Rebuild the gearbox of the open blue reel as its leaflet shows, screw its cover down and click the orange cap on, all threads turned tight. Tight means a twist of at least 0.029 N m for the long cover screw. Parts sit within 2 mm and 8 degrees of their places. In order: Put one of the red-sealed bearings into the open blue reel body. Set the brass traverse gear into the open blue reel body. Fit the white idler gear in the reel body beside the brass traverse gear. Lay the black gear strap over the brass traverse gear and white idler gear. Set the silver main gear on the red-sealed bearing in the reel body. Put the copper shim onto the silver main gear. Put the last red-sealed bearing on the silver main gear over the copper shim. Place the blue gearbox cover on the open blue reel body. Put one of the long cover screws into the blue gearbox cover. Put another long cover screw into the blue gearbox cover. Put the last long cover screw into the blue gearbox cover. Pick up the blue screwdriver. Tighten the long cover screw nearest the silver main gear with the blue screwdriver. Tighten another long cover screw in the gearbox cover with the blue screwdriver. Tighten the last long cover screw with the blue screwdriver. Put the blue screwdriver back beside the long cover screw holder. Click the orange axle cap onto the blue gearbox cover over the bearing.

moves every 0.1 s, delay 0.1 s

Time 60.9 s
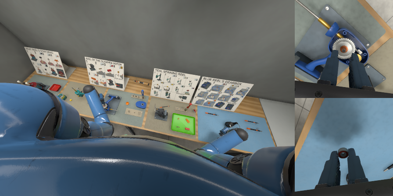C561 R657715283522597513447500585019e572648243 L398701347500600500405500469023e439646278

R458484527500496501500
R458484527500495500500
R458484528501495500500
R458483528501496501500
R459483527500496501500
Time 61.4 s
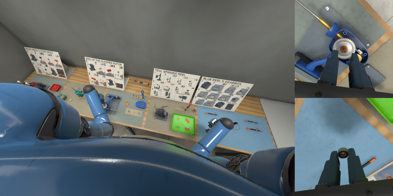C561 R631705300520597515439500580019e559649239 L398701347500600500405500469023e439646278

R459484527500496501500
R459484528500495501500
R458483528500495500500
R458484527501496500500
R460484526501496501500
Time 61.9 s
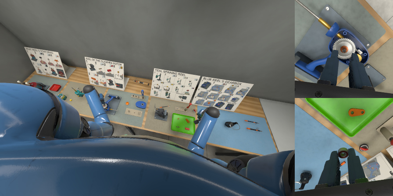C561 R610696313519597516434501575019e556649237 L398701347500600500405500469023e439646278

R463485525500496501500
R472489519500497501500
R483493512
R492497506
hold
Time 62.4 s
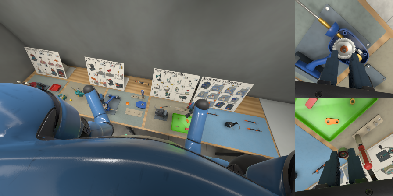C561 R593689324518597517430500571019e557649240 L398701347500600500405500469023e439646278

hold
B500500501
B499504509
B497511524
B496518540
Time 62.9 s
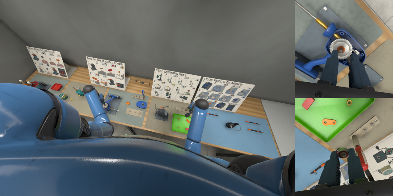C561 R592690325517597518430499571019e557649240 L397701347500600500405500469023e439646279

B494524552
B493528561
B492530565
B492529564
B493526557
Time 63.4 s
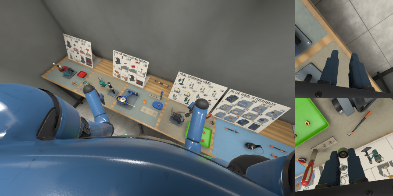C561 R593689324518597517430500571019e561649238 L398702347500600500405500469023e443646279

B494520547
B496514533
B498507518
B502505510
R503501500 B506511517
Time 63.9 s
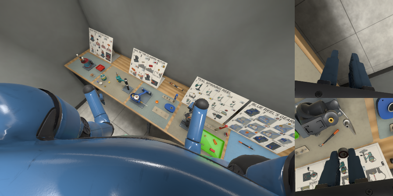C561 R593689325518597517430500571019e559649241 L398701347501600501405501469023e440646279

B511522533
B515533549
B518541559
B520546565
L496502501 B520546565
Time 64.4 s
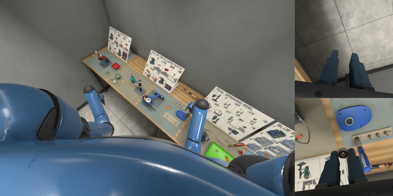C561 R592689325517597518430499571019e559649237 L397701347500600500405500469023e442646278

B518541561
B514533551
B510524539
B506514522
hold
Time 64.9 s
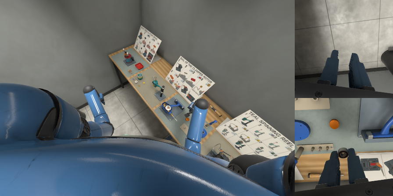C561 R593689324518597517430500571019e560649239 L399702347501600500405501469023e441646278

hold
hold
hold
hold
hold
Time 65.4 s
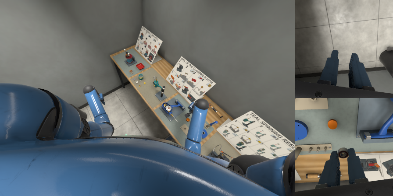C561 R592689325517597518430499571019e556649241 L397701347500600500405500469023e438646279

hold
hold
hold
hold
R495501502
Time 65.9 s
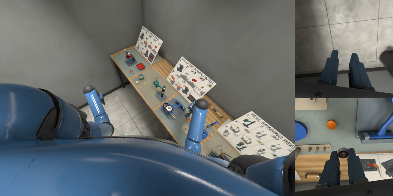C561 R593689324517597517430500571019e558649240 L398701347500600500405500469023e439646278

R486503505
R474506509
R464508512
R459509516
R458510518
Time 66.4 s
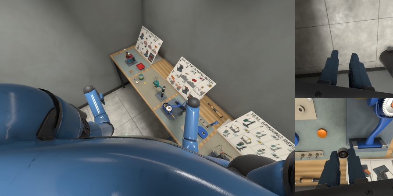C561 R582692328518597517430500571019e557649241 L398701347500600500405500469023e439646278

R458512519500499501500
R459514520
R462516520
R467518518
R477516513
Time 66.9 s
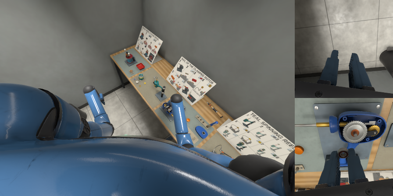C561 R557700340518597517429500571019e555648249 L398701347500600500405500469023e439646278

R489513507
R496507503
hold
hold
hold
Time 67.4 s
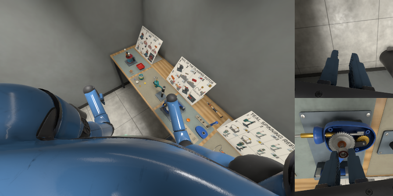C561 R552705343517597517429500571019e554647253 L398701347500600500405500469023e439646278

R500504498
R500509498
R500510499500499499500
R500507500
R500506500500500500500
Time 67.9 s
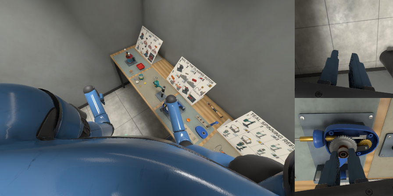C561 R553708342518597517429500570019e554648253 L398701347500600500405500469023e439646278

R501504500
R501502500
hold
R500500500
R500500500
hold
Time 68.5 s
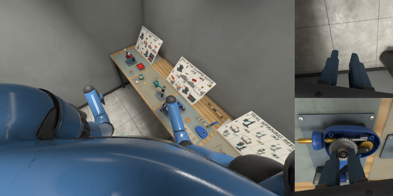C561 R553710343518597517429500570019e554647253 L398701347500600500405500469023e439646278

R500500500500500500510
R500500500500500500506
hold
hold
R500498499
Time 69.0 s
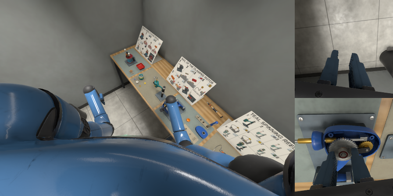C561 R553710343518597517429500570029e554647253 L398701347500600500405500469023e439646278

R501491499
R506484496500500501513
R519483487499500502500
R531485478498500502500
R538490472497500502500
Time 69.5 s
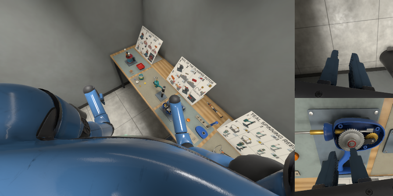C561 R559704338516597516429500570025e555648250 L398701347500600500405500469023e439646278

R540494470497500502500
R541498470497500502500
R541500470497500503500
R540502469497500502500
R539504469497500502500
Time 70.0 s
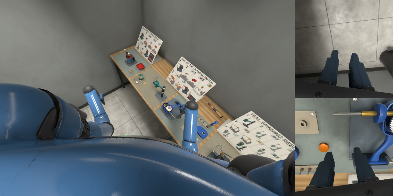C561 R581701322510599511429499570038e557649239 L398701347500600500405500469023e439646278

R540506469497500502500
R540507468497500502500
R540508469497500502500
R540510469497500502500
R540511470496500502500
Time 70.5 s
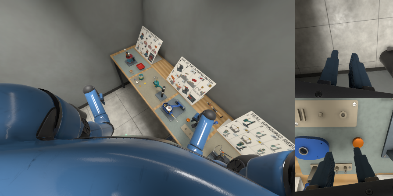C561 R603705305505600506428499570038e555649235 L398701347500600500405500469023e439646278

R540512471496500502500
R538514473497500502500
R534515475497500502500
R525514483
R514511491
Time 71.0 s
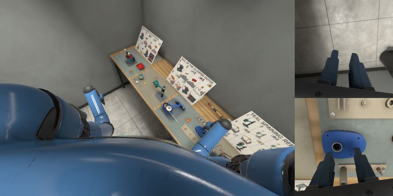C561 R623713289500600501428499570038e560649239 L398701347500600500405500469023e439646278

R506506496499500500500
hold
hold
hold
hold
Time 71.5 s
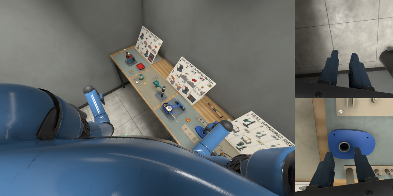C561 R625715288500600500428500570038e562649240 L398701347500600500405500469023e439646278

R500507500
R499514500
R499519501
R500521501
R500517500
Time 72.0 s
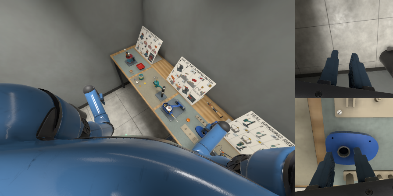C561 R625722288500600500428500570038e562649241 L398701347500600500405500469023e439646278

R500511500
R500505500
R500502499
R500500499
R500500500500501500480
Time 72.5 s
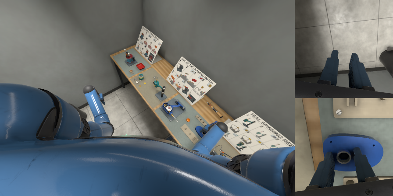C561 R625726288500600500428500570038e563649241 L398701347500600500405500469023e439646278

hold
hold
R500499500
hold
hold
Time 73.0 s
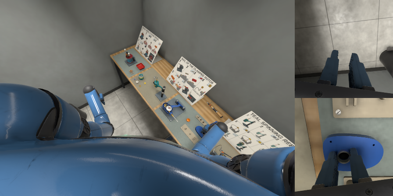C561 R625726288500600500429500570026e563649241 L398701347500600500405500469023e439646278

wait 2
R499491500500500500490
R496482502
R483477510
R470475518
R463476524
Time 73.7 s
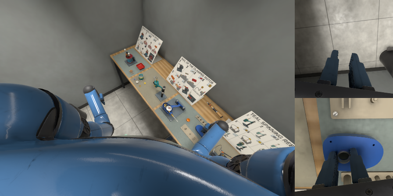C561 R622720290500600500429500570025e560649240 L398701347500600500405500469023e439646278

R460478527
R459480528
R459481530
R460481531
R461482531
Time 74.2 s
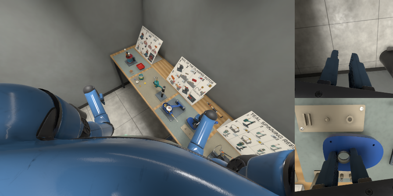C561 R600708305501600500429501570025e557649237 L398701347500600500405500469023e439646278

R460483532
R459484533
R459487534
R458491533
R458494533
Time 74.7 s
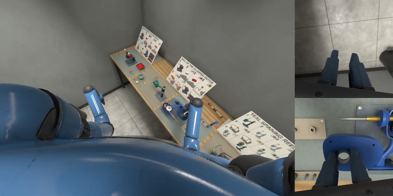C561 R578699322500600500429501570025e558649245 L398701347500600500405500469023e439646278

R457499532
R458504531
R463509527
R474513518
R486516510
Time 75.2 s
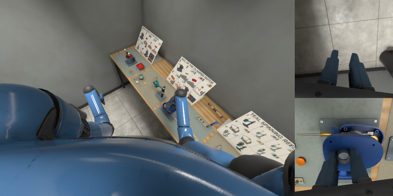C561 R555700339500600499429501570025e556646259 L398701347500600500405500469023e439646278

R495516504
R499513501
R501508500
hold
R500500499
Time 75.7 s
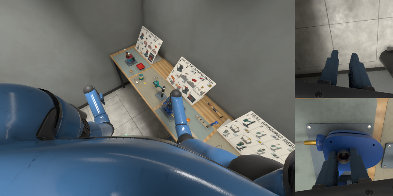C561 R551707342500600500429500570025e555645262 L398701347500600500405500469023e439646278

hold
hold
hold
R500505500
R501509501501500500500
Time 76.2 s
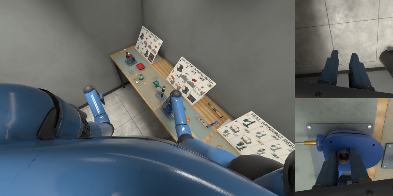C561 R551708341500600500429500570025e555645262 L398701347500600500405500469023e439646278

R501507500
hold
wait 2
R500501500500500500510
R500501500500500500507
hold
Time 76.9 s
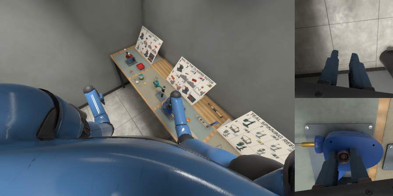C561 R552710342500600501429499570025e555646262 L398701347500600500405500469023e439646278

hold
hold
hold
R501495500
R503486499501501499500
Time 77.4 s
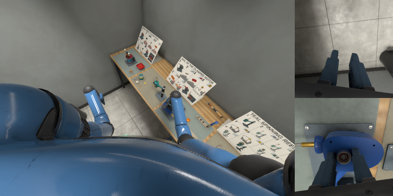C561 R552710342500600501429500570032e555646261 L398701347500600500405500469023e439646278

R514482496502502498487
R532485491503502496500
R547490487504503495500
R552495486505503495500
R554499486505503494500
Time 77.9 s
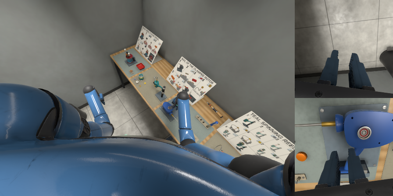C561 R565703338505600505432500573019e557647255 L398701347500600500405500469023e439646278

R555502487505504494500
R554504489505504494500
R554507489505503493500
R554510489505503493500
R554512489504504493500
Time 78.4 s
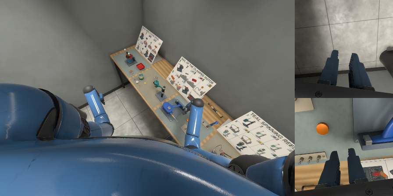C561 R595704331516598514436499577019e560648247 L398701347500600500405500469023e439646278

R552514490504504493500
R550518491505503494500
R540518493504503495500
R525516496502502496500
R513512498501501497500
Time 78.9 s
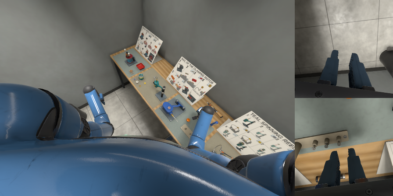C561 R623714326528594521442500581019e563648247 L398701347500600500405500469023e439646278

R505505499501501498500
hold
hold
hold
R501504501
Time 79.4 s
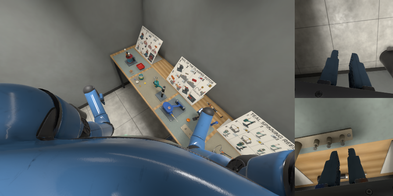C561 R625716325530593521442500582019e564648247 L398701347500600500405500469023e439646278

R503509502
R503513502
R502514502
R500512500
R500508500
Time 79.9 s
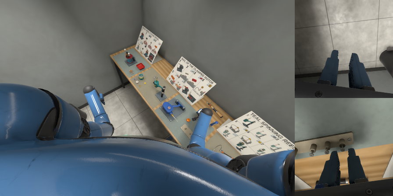C561 R626722326530593521442500582019e565648249 L398701347500600500405500469023e439646278

hold
hold
R499500500500500500488
hold
hold
hold
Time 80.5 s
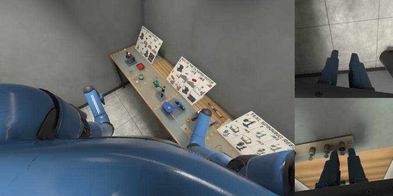C561 R626724326531593521442500582019e565648250 L398701347500600500405500469023e439646278

R500500499500500500497
hold
hold
hold
R500494500
R500488500
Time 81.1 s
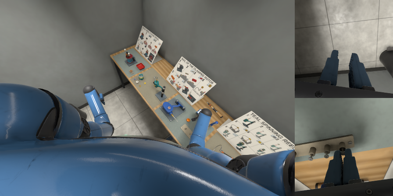C561 R626724326531593522442500582007e565648250 L398701347500600500405500469023e439646278

R498483501
R493480502500501500500
R482477506500504500500
R470475510500505500500
R461475513500505500500
